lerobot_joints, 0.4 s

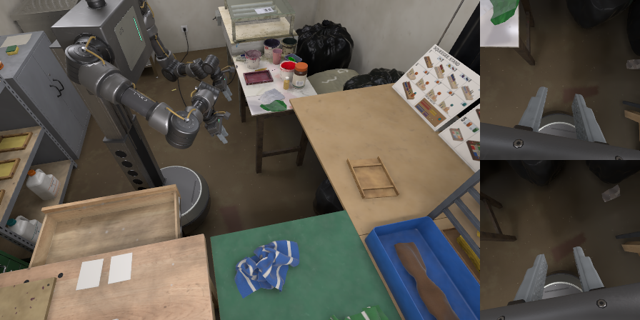R joints 62 25 -88 109 -84 -49 169, 486 -155 984, 39 1 -92, 1 -100 0, 37. L joints 9 9 -29 114 12 -97 18, 486 164 985, 39 -1 -92, 0 -100 1, 35. Torso joints 943. Base. Camera 626 -1011 1864, -5 63 -77, 100 4 -4
{"right_j1.pos": 62.3, "right_j2.pos": 25.3, "right_j3.pos": -88.0, "right_j4.pos": 108.7, "right_j5.pos": -83.5, "right_j6.pos": -49.4, "right_j7.pos": 168.7, "right_grip.pos": 34, "left_j1.pos": 9.0, "left_j2.pos": 9.3, "left_j3.pos": -28.9, "left_j4.pos": 113.9, "left_j5.pos": 12.1, "left_j6.pos": -97.2, "left_j7.pos": 18.4, "left_grip.pos": 32, "t1.pos": 943.1, "forward.pos": 0.0, "left.pos": 0.0, "turn_left.pos": 0.0}

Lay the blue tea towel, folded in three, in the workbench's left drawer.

{"right_j1.pos": 62.3, "right_j2.pos": 25.3, "right_j3.pos": -87.8, "right_j4.pos": 108.1, "right_j5.pos": -83.0, "right_j6.pos": -49.2, "right_j7.pos": 167.9, "right_grip.pos": 34, "left_j1.pos": 9.1, "left_j2.pos": 9.0, "left_j3.pos": -28.5, "left_j4.pos": 113.4, "left_j5.pos": 12.1, "left_j6.pos": -97.1, "left_j7.pos": 17.9, "left_grip.pos": 32, "t1.pos": 943.1, "forward.pos": 105.8, "left.pos": -0.1, "turn_left.pos": -0.1}
